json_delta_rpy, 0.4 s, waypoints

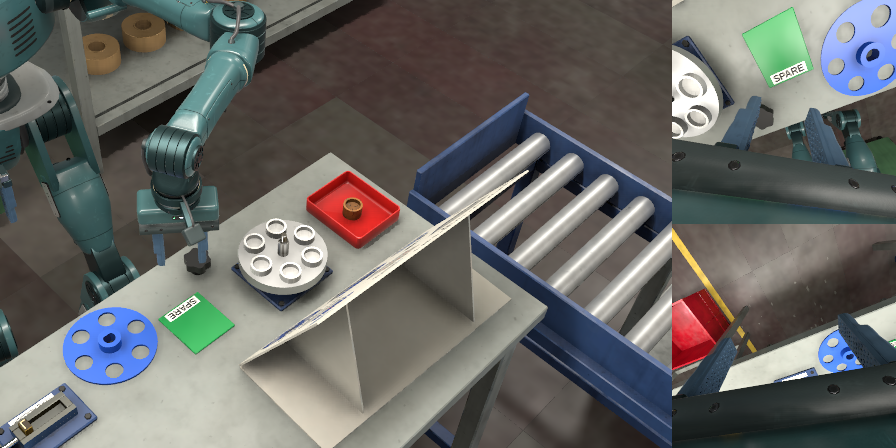R 394 -134 171, 0 0 -100, 0 100 0, 110. L 549 118 120, 0 0 -100, -43 -91 0, 49. Base. Camera 1363 -247 1151, -53 43 -73, 56 83 7

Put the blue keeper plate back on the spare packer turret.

{"right": {"position": {"x": 0.0, "y": -0.2, "z": -0.1}, "rotation": {"roll": 0.1, "pitch": 0.0, "yaw": 0.0}}, "left": {"position": {"x": 11.9, "y": -114.4, "z": -22.2}, "rotation": {"roll": 0.0, "pitch": -0.3, "yaw": 19.0}, "grip": 0.50}}
